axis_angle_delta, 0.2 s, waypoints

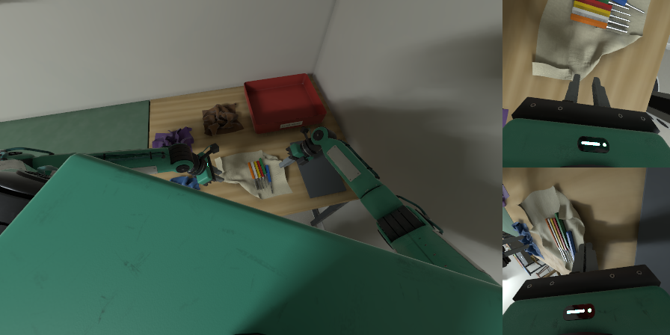R 547 19 27, -32 56 -77, 38 -66 -64, 2. L 399 247 63, 26 -39 -89, -81 -59 2, 24. Base. Head 18 62. Camera 116 22 780, 44 14 -88, 31 -95 0

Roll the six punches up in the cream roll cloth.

right position: 0.0 0.0 0.0; gripper: 0.1
left position: -0.2 -2.0 0.8; rotation: 0.07 0.36 0.93 8.1
head: -0.1 0.0
